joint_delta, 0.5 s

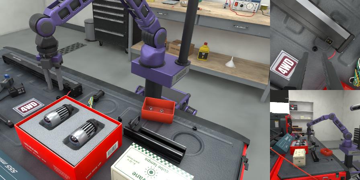R joints 11 36 2 81 -1 64 -43, 580 -98 930, 0 0 -100, -56 83 0, 32. Torso joints 43. Camera 936 556 1376, -67 -49 -55, -61 79 3

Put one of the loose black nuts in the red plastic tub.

R503515501509499476494500
